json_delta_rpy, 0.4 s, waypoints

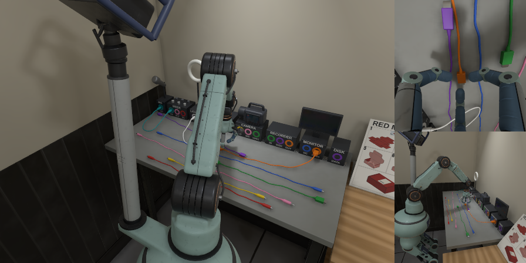R 492 175 43, 0 4 -100, -77 64 2, 33, tips 0 -25 133, 22 13 133, -21 12 132. Base. Camera -437 -279 786, 70 46 -54, 52 -85 -4

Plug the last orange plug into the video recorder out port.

{"arm": {"position": {"x": 5.7, "y": -1.7, "z": -24.1}, "rotation": {"roll": 0.1, "pitch": 0.5, "yaw": -27.4}, "thumb": {"thumb_x": 0.0, "thumb_y": 0.1, "thumb_z": 0.0}, "index": {"index_x": 0.3, "index_y": 0.1, "index_z": 0.1}, "middle": {"middle_x": 0.1, "middle_y": -0.1, "middle_z": 0.3}}, "base": {"forward": 0.0, "left": 0.1, "turn_left": 0.0}}
